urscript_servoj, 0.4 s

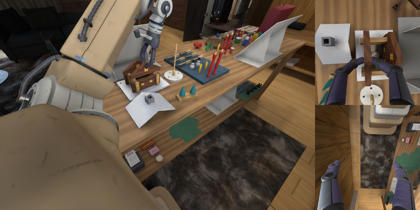R joints 144 19 -107 99 -83 45 76, 367 -177 211, 0 0 -100, 0 100 0, 126, tips 0 -74 146, 0 74 147. L joints 134 19 128 60 58 77 95, 361 566 151, -34 7 -94, 3 100 6, 11, tips 0 15 144, 0 -13 145. Torso joints 346. Base. Head 55 45. Camera 87 68 442, 40 58 -71, 82 -57 0
servoj([2.5079, 0.3266, -1.8757, 1.7294, -1.4561, 0.7905, 1.3224]) # right
rq_move(0) # right
set_thumb([0.000, -0.074, 0.146]) # right
set_index([0.000, 0.074, 0.147]) # right
servoj([2.3375, 0.3353, 2.2412, 1.0436, 1.0171, 1.3477, 1.6627]) # left
rq_move(232) # left
set_thumb([0.000, 0.015, 0.144]) # left
set_index([0.000, -0.013, 0.145]) # left
set_torso([0.346])
set_base([0.000, 0.000, 0.0000])
set_head([0.9610, 0.7863])

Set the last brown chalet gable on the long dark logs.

servoj([2.3348, 0.3410, 2.2443, 1.0483, 1.0086, 1.3459, 1.6697]) # left
rq_move(255) # left
set_thumb([0.000, -0.006, 0.134]) # left
set_index([0.000, 0.021, 0.124]) # left
set_base([0.000, 0.000, 0.0001])
